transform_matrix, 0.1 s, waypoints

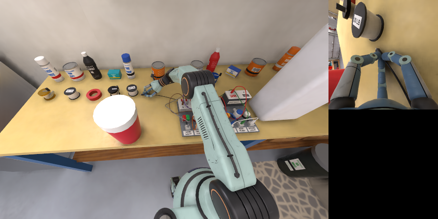R 639 295 15, -3 79 -61, 2 -61 -79, 5, tips 0 -14 146, 7 0 143, -9 0 144. Base. Head -5 55. Camera 41 204 639, 57 -5 -82, -9 -100 0
matrix: 1.000 0.016 -0.026 0.639 0.031 -0.614 0.789 0.295 -0.003 -0.789 -0.614 0.015; gripper: 0.005; thumb: 0.000 -0.014 0.146; index: 0.007 0.000 0.143; middle: -0.009 0.000 0.144
base: 0.000 0.000 0.000
head: -0.086 0.958

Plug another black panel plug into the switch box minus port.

matrix: 1.000 0.017 -0.026 0.639 0.031 -0.614 0.788 0.295 -0.003 -0.789 -0.615 0.031; gripper: 0.000; thumb: 0.000 -0.010 0.144; index: -0.006 -0.003 0.135; middle: 0.006 -0.003 0.135
base: 0.000 -0.001 0.000
head: -0.097 0.955
